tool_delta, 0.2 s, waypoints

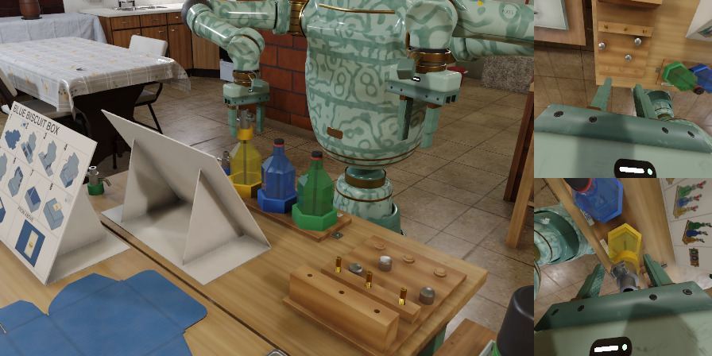R -50 401 1183, 0 100 -2, -84 -1 -54, 68. L 263 283 798, -2 100 0, -62 -1 78, 39. Base. Camera 590, 0 42 91, 100 -1 0

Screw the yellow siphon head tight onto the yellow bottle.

R500500500500500500511
